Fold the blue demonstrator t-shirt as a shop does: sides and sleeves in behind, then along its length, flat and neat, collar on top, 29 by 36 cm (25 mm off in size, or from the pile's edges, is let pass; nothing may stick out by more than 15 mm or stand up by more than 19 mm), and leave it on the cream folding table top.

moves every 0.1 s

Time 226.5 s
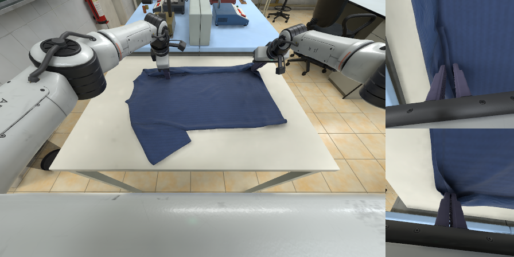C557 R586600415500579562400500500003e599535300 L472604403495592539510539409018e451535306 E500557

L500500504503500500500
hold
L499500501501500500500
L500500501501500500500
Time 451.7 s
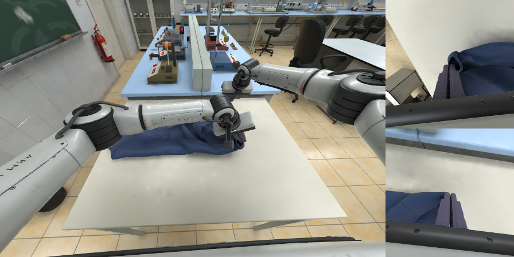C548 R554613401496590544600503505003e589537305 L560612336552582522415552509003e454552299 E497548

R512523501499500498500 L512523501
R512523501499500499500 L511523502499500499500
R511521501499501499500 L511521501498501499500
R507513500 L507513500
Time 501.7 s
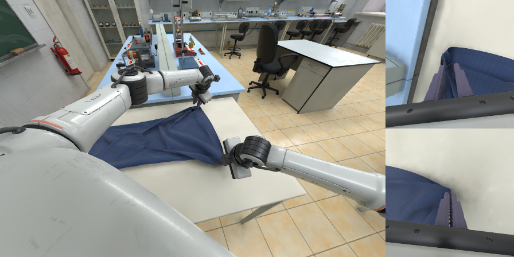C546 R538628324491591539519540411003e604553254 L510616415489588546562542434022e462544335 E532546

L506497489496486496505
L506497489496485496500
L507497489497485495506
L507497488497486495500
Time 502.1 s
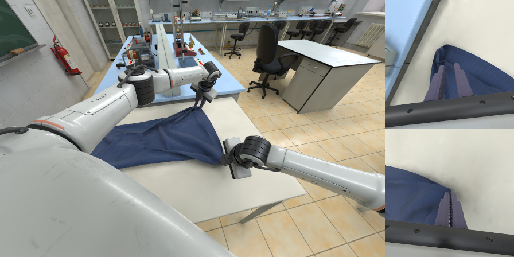C546 R538628324491591539519540411003e604553254 L513615410486592537580533449022e467544335 E532546

L505498488497486496500
L506501487497486497500
L505504487498485497500
L505505486499484498500
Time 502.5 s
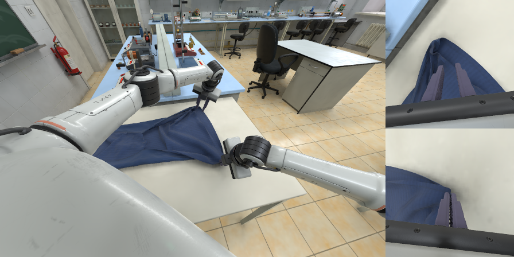C546 R538628324491591539519540411003e604553254 L516616404483594530591527468028e471544334 E532546

L504506486499484499500
L504507486499484499500
L505507485499484498500
L505508485499484498500
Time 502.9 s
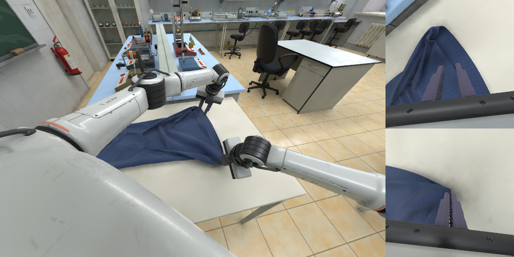C546 R538628324491591539519540411003e604553254 L518618398479595524597524491028e476545332 E532546

L505508485499484498500
L505508485499484498500
L505509485499485498503
L505510484499485499500
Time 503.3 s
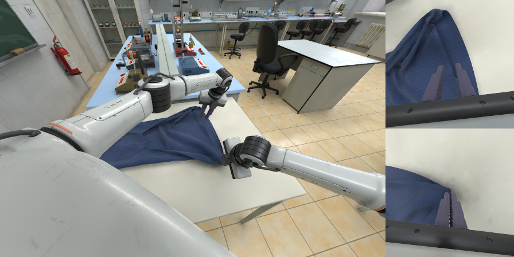C546 R538628324491591539519540411003e604553254 L520622391476596518597521514028e479547331 E532546

L505510485499485499500
L503506491499491499500
hold
hold
L500500500500500500500
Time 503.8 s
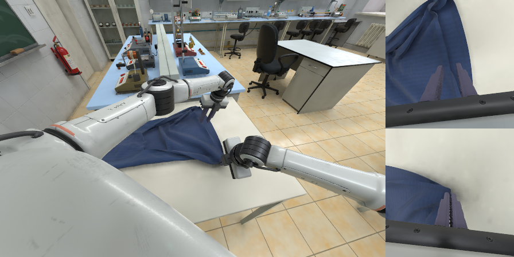C546 R538628324491591539519540411003e604553254 L521625388476596514595521525031e482549329 E532546

hold
hold
L498503499499500497500
L497506497498501494500
L496507497498501493500
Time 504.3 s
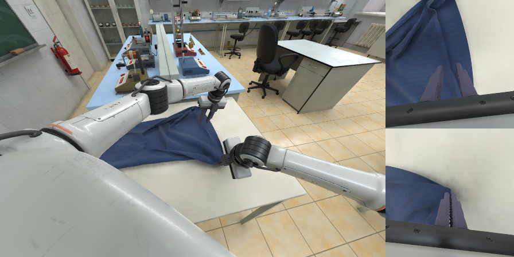C546 R538628324491591539519540411003e604553254 L520626387481597513596516524031e477549331 E532546

L497507497498501493500
L498506497498501494500e480500505
Re500497501 L497506498498501494500
L497506499
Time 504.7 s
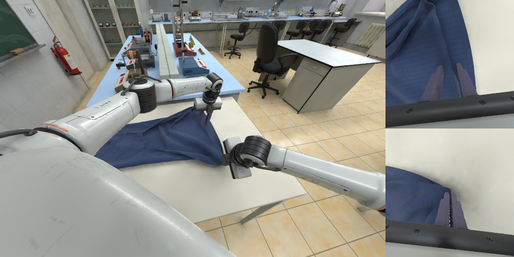C546 R538628324491591539519540411003e604552254 L519629386490599510597507522031e468550334 E532546

L498506499
L499506499500500500500
L499505500
L499503500
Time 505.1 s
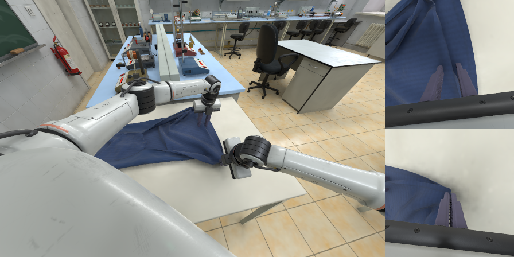C546 R538628324491592539519540411003e604552254 L519631386490599510597507522031e466551334 E532546

hold
L500500500500500500495
hold
hold
hold
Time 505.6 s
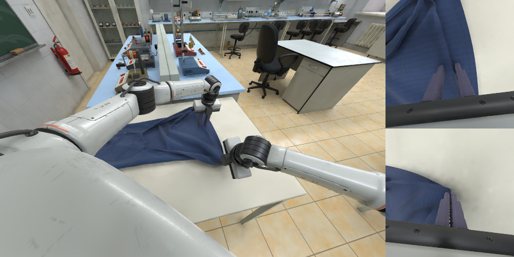C546 R538628324491591539519540411003e604552254 L519631386490599510597507522026e466551334 E532546

L500500500500500500495
hold
L500500500500500500496
hold
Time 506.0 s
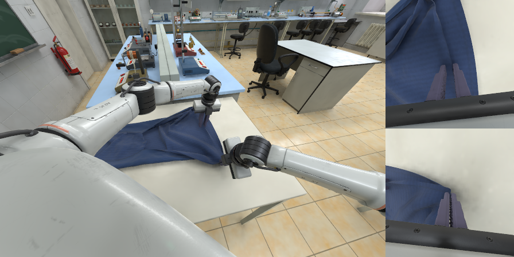C546 R538628324491591539519540411003e604552254 L519631386490599510597507522018e466551334 E532546

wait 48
L500500500500500500494
hold
L499500500
hold
hold
hold
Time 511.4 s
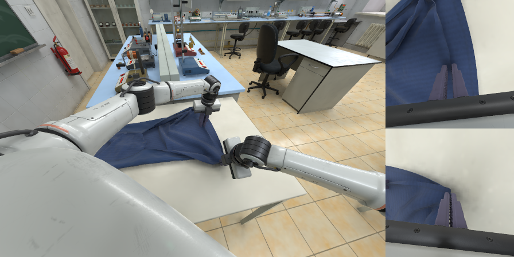C546 R538628324491591539519540411003e604552254 L518631386490599510597507522012e466551334 E532546

L500500500500500500497
hold
L500500500500500500497
hold
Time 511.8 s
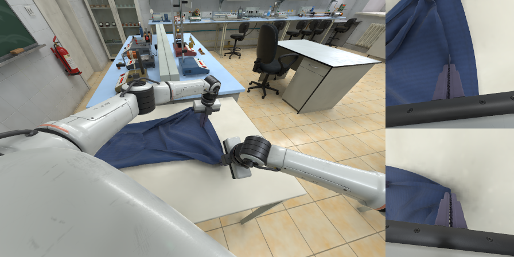C546 R538628324491591539519540411003e604552254 L518631386490599510597507522003e466551334 E532546

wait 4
L501499500
hold
L501498500
hold
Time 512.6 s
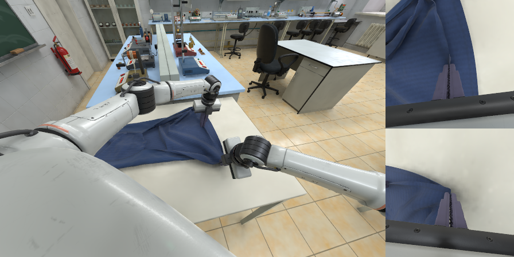C546 R538628324491591539519540411003e604552254 L519631386490599510597507522003e466551334 E532546

L501499500
hold
hold
hold
L503498501501500500500
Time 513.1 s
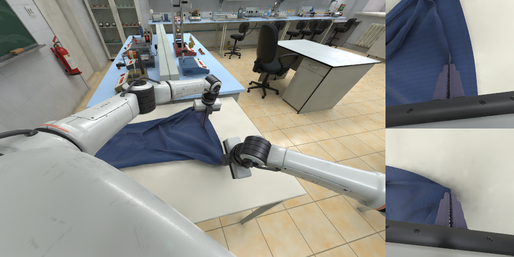C546 R538628324491591539519540411003e604552254 L519631386490599510597507522003e467551334 E532546

L507496502
L508495503502500499500
L508495502502500499500
L507495502502500499500
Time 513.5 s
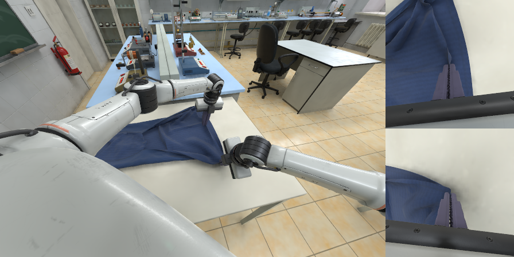C546 R538628324491591539519540411003e604552254 L522629387491599513597506522003e469550333 E532546

L508496503
L509498503502500500500
L509500502
L508501502502501500500
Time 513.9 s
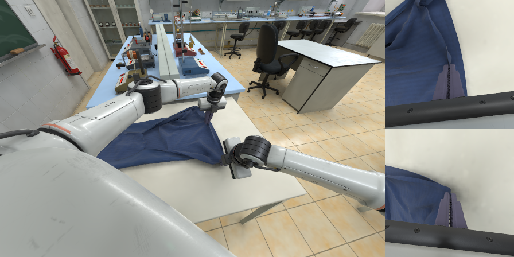C546 R538628324491591539519540411003e604552254 L525628388491599515597505522003e472550333 E532546

L508501503502501500500
L508501503503500500500
L509501503
L509501502502500500500
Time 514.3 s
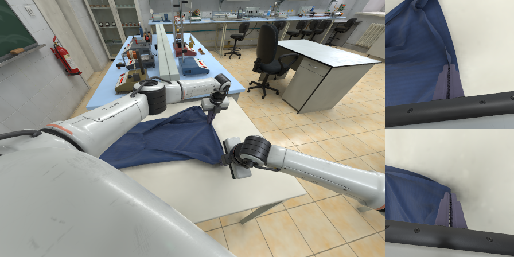C546 R538628324491591539519540411003e604552254 L529628389492598518597504522003e476550331 E532546

L509501502502500500500
L509502502502500500500
L507502503502500500500
L505502502
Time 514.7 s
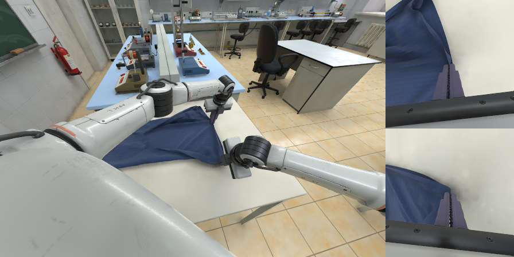C546 R538628324491591539519540411003e604552254 L532629390491598520597504522003e481550330 E532546

hold
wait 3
L500500500500500500510
L501500500500500500513
hold
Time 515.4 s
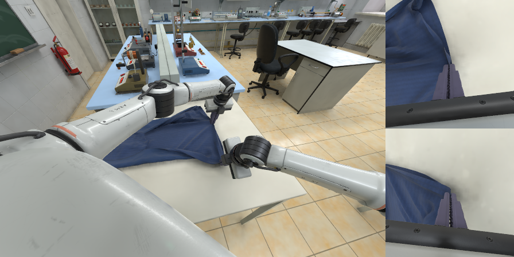C546 R538628324491591539519540411003e604552254 L533629390491597521597504522003e482551329 E532546

L502499500500500499515
L501494501
L501488501500500500503
L501484500
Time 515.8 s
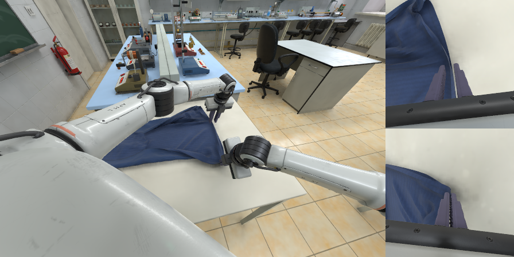C546 R538628324491592539519540411003e604552254 L534627390492597521597503522021e481549329 E532546

L501484500500501501500
L498487504501507502500
L495490507501514502503
L492493510502517503500
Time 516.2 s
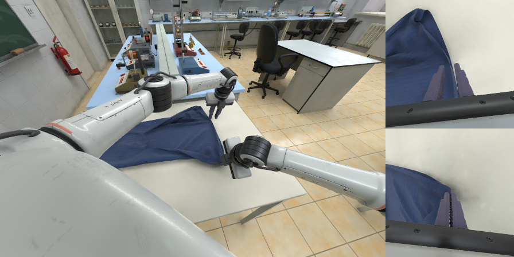C546 R538628324491591539519540411003e604552254 L533621392492597523599505512024e479546331 E532546

L492493511502517503500
L492493512502517503500
L491493513502517503504
L490494514502517503500
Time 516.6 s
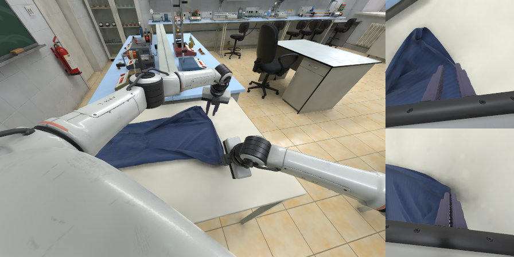C546 R538628324491591539519540411003e604552254 L529618397494596528598510486028e474545333 E532546

L491495514501517503500
L490495513501517503500
L490495514502517503503
L490496514502517503500
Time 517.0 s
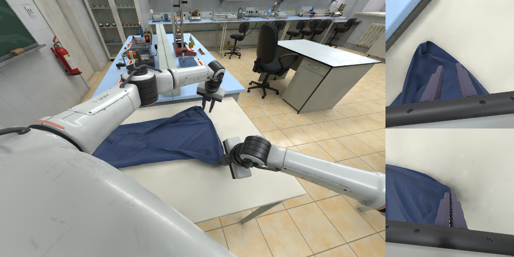C546 R538628324491591539519540411003e604552254 L525615403498595531591515461031e469544334 E532546

L490496513502517503500
L490497512503516503500
L491499511503516504500
L491500511503517504500
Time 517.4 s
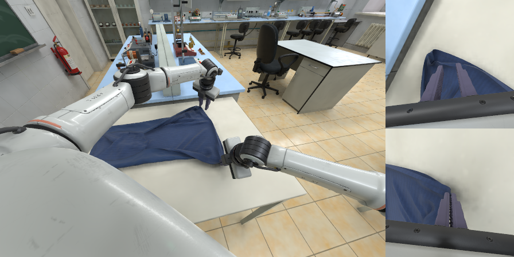C546 R538628324491591539519540411003e604552254 L521614408501594535577521440031e464543335 E532546

L490501511503517504503
L490501510503517504500
L490500510502517504500
L490500510502516504500
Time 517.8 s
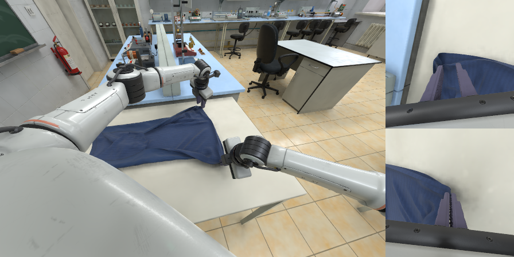C546 R538628324491591539519540411003e604552254 L516614413505592538557528423031e459543336 E532546

L490500511503516503504
L490500510503517503500
L490500510503517504500
L490500510503517504500
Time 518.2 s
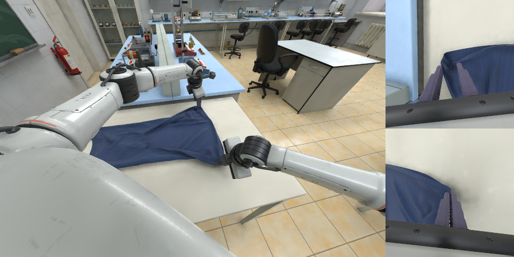C546 R538628324491591539519540411003e604552254 L512614418510591540534535413035e455544336 E532546

L491500509502515504500
L494500506501509502500
L499500502
hold
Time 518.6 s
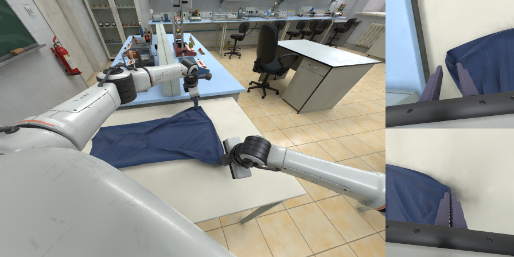C546 R538628324491591539519540411003e604552254 L509614420513591540520537409035e453544336 E532546

L500500500500500500500
L500500500
L500500500500500499503
L498503502499497495500
L495505504498495491500
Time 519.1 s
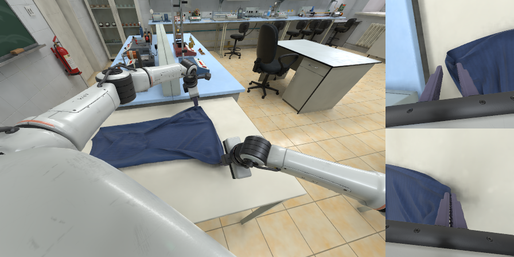C546 R538628324491591539519540411003e604552254 L509615421515591540523536410035e452545336 E532546

L494507506497494489500
L495507505497493488500
L496507505497493488500
L497507505497494488500
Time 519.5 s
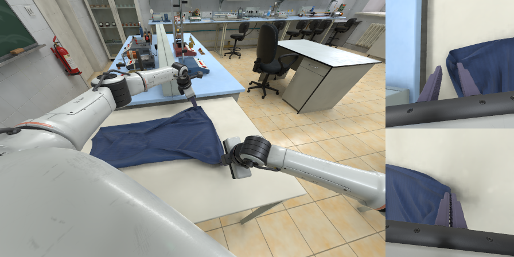C546 R538628324491591539519540411003e604552254 L507618423527589538537527411038e447548335 E532546

L498507505497494488500
L497508504497493488503
L498508503497493488500
L499508503497494489500
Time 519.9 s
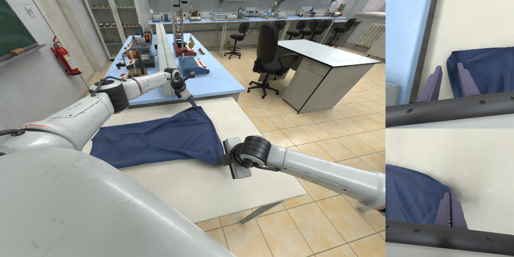C546 R538628324491591539519540411003e604552254 L506621424537585537548516414038e444552334 E532546

L501510502498497493500
L502512501500499498500
L503513500
L502512500
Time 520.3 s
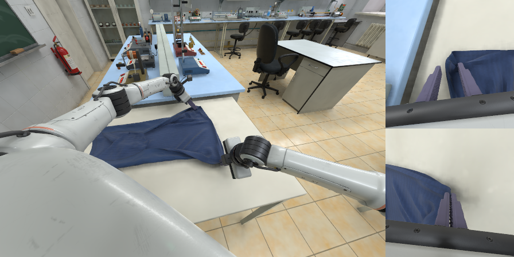C546 R538628324491591539519540411003e604552254 L506626425543582537553511416041e446556334 E532546

L501508500
L500505500
L501503500
L501503500
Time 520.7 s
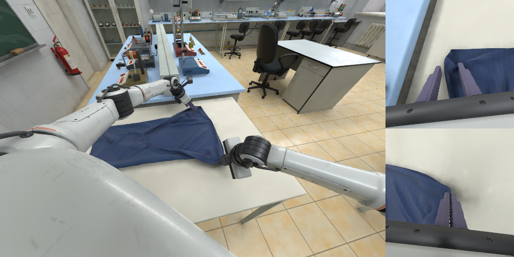C546 R538628324491591539519540411003e604552254 L507629425543582537553511416041e447557333 E532546

hold
hold
L499500500500500500493
hold
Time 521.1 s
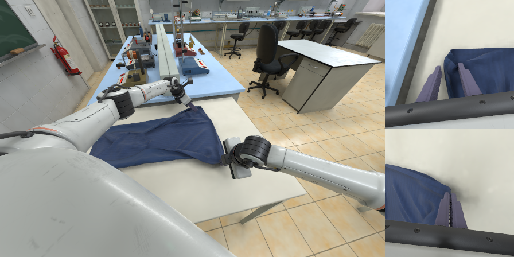C546 R538628324491591539519540411003e604552254 L507629425543582537553511416041e447557333 E532546

hold
L500500501
hold
hold
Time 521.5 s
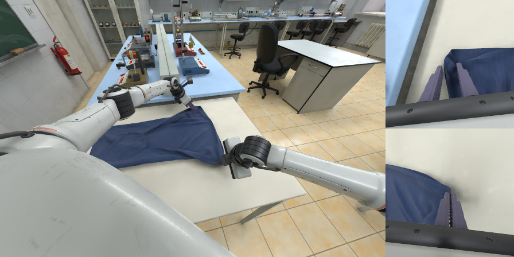C546 R538628324491591539519540411003e604552254 L506629425543582537553511416034e448557333 E532546

hold
L500500500500500500494
hold
hold
L500501500
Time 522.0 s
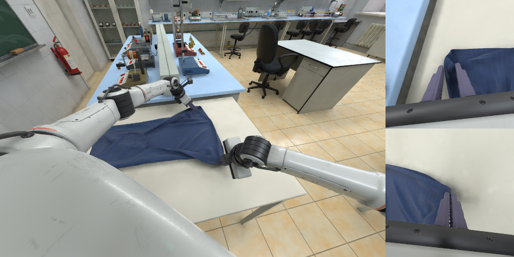C546 R538628324491591539519540411003e604552254 L506629425543582537553511416028e448557333 E532546

L500501500500500500494
hold
hold
hold
L499500501500500500493
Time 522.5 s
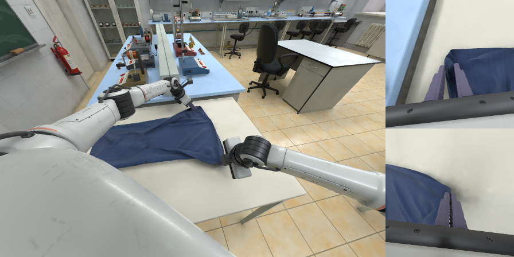C546 R538628324491591539519540411003e604552254 L506630425543582537553511416015e448557333 E532546

L499501501
hold
hold
L500500500500500500494
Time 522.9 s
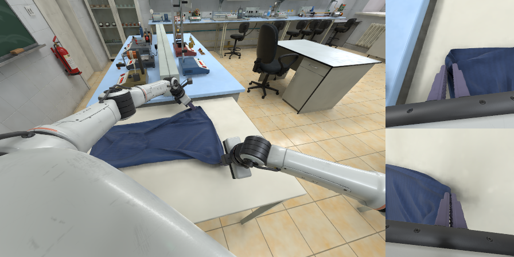C546 R538628324491591539519540411003e604552254 L506630426543582537553511416008e448557333 E532546

hold
hold
hold
L500501500500500500495
hold
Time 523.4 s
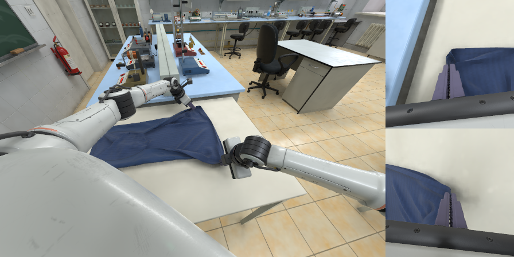C546 R538628324491591539519540411003e604552254 L506630426543582537553511416004e448557333 E532546

hold
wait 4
L500500501
hold
hold
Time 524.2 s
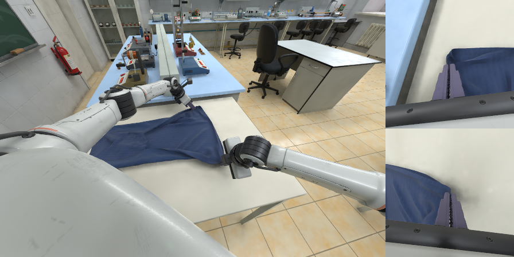C546 R538628324491591539519540411003e604552254 L506630426543582537553511416004e449557333 E532546

hold
R501496501499500499500 L499494500501501501500
R502491502498500499500 L498488500
R502489502497500499500 L497485501501501501500
